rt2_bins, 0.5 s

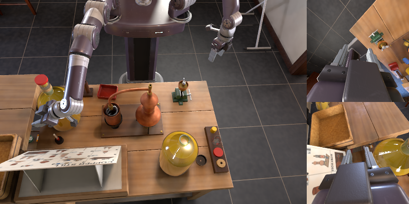R 605 -481 978, -10 -78 -62, -99 12 0, 41. L 297 355 993, 0 -1 -100, 58 -82 0, 60. Base. Camera 1039 -84 1813, -50 9 -86, 9 99 6

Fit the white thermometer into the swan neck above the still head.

0 128 128 90 128 128 128 144 128 128 90 128 128 128 93 128 128 128
